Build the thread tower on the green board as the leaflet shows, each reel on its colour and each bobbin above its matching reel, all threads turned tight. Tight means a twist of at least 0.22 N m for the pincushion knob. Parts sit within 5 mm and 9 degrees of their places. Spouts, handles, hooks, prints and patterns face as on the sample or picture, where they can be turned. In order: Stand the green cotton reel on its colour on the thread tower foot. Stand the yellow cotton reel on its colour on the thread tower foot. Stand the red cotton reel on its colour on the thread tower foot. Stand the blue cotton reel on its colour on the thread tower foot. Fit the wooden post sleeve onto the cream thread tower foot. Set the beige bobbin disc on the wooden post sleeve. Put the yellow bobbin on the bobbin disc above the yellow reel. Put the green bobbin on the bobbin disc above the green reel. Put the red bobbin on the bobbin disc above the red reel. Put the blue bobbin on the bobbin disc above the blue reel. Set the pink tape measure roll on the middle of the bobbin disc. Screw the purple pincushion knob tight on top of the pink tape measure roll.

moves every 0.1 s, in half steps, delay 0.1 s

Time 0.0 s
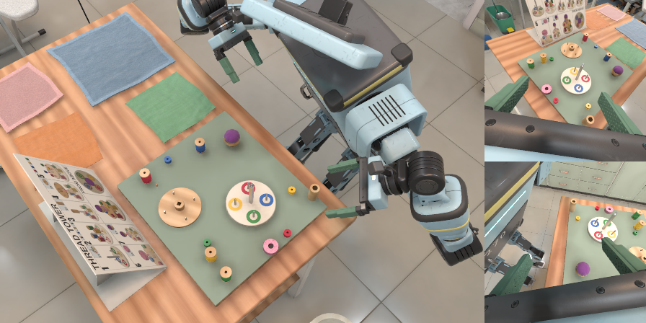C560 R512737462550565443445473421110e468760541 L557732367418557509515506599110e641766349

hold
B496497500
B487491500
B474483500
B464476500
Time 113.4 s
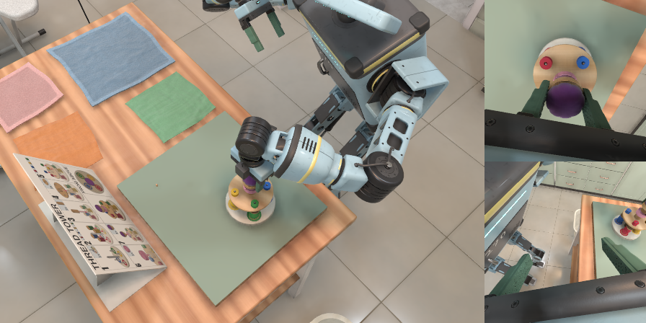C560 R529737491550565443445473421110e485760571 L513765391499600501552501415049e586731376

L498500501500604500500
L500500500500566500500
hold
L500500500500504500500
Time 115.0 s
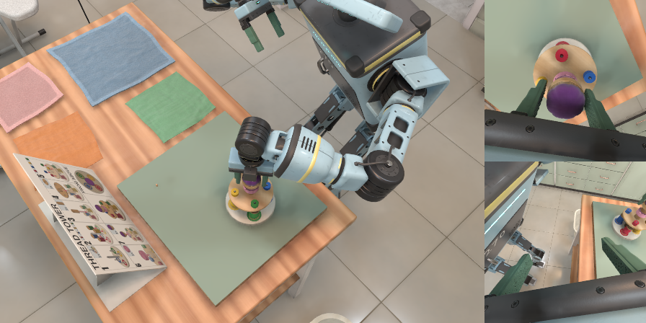C560 R529738491550565443445473421110e485759571 L513766391499600501600501507058e587729377

L502498499500390500500
L500498500500390500500
L500500500500388500500e506490501
L500500500500388500500
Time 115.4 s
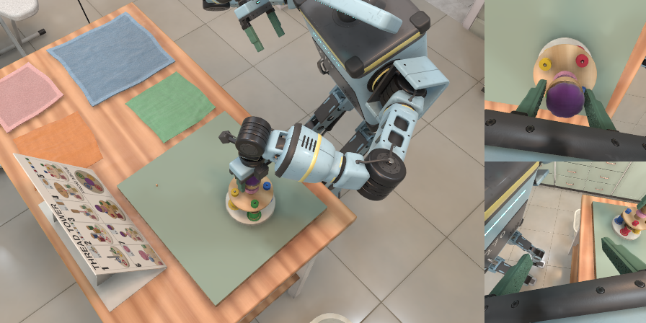C560 R529737491550565443445473421110e485759571 L513766391499600501562500578058e587728377

L500500500498388501500
L500500500500388500500
L500500500500390500500
L500500500500388500500e506490501
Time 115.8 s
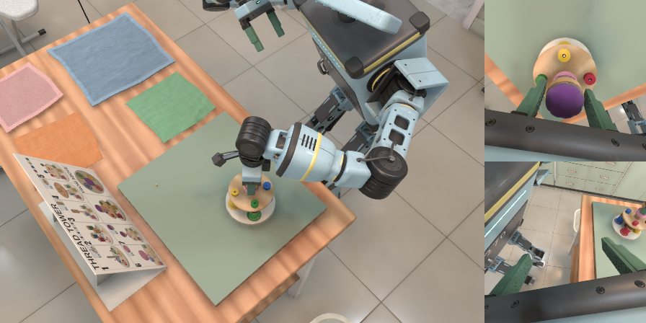C560 R529737491550565443445473421110e485759571 L513766391499600501483499599058e588727377

L500500500500390500500
L500500500500388500500
L500502500500388500500e504488502
L500500500500388500500
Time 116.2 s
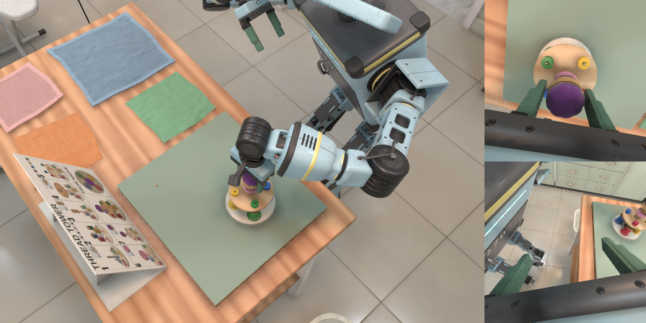C560 R529738491550565443445473421110e485759571 L513766391499600501416499554058e588724377

L500498500500390500500
L500500500500390500500
L500500500500388500500
L500500500500388500500e501486504
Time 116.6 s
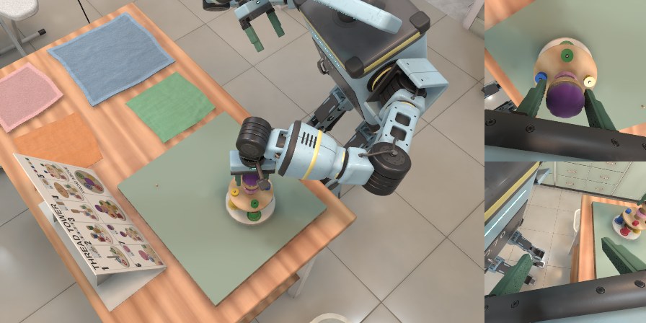C560 R529738491550565443445473421110e485759571 L513766391499600501401499484058e589723378

L500500500500388500500
L500500500500398500500
L500500500500436500500
hold
